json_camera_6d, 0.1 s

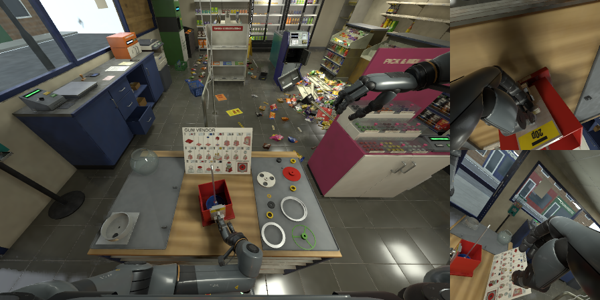R 360 -112 440, -39 58 72, -90 -40 -16, 33, tips 17 22 124, 26 71 125, 6 71 125, -13 40 67. L -25 319 684, -48 -62 62, 1 -71 -71, 3, tips 18 -36 123, 24 -56 125, 6 -56 124, -14 -43 56. Base. Head 0 46. Camera 813, 0 -70 -72
{"right": {"position": [0.360, -0.112, 0.440], "rotation": [-0.195, 0.710, -0.676, -0.900, -0.404, -0.164], "gripper": 0.033, "thumb": [0.017, 0.022, 0.124], "index": [0.026, 0.071, 0.125], "middle": [0.006, 0.071, 0.125], "ring": [-0.013, 0.040, 0.067]}, "left": {"position": [-0.025, 0.319, 0.684], "rotation": [-0.875, 0.337, -0.348, 0.009, -0.707, -0.708], "gripper": 0.003, "thumb": [0.018, -0.036, 0.123], "index": [0.024, -0.056, 0.125], "middle": [0.006, -0.056, 0.124], "ring": [-0.014, -0.043, 0.056]}, "base": [0.000, 0.000, 0.000], "head": [0.000, 0.802]}

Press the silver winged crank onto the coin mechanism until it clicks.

{"right": {"position": [0.359, -0.113, 0.443], "rotation": [-0.195, 0.709, -0.678, -0.900, -0.404, -0.163], "gripper": 0.033, "thumb": [0.017, 0.022, 0.124], "index": [0.026, 0.072, 0.125], "middle": [0.006, 0.071, 0.125], "ring": [-0.013, 0.040, 0.067]}, "left": {"position": [-0.029, 0.309, 0.693], "rotation": [-0.875, 0.338, -0.347, 0.009, -0.705, -0.709], "gripper": 0.000, "thumb": [0.022, -0.067, 0.108], "index": [0.022, -0.035, 0.115], "middle": [0.006, -0.040, 0.115], "ring": [-0.014, -0.043, 0.056]}, "base": [0.000, 0.000, 0.000], "head": [0.000, 0.802]}
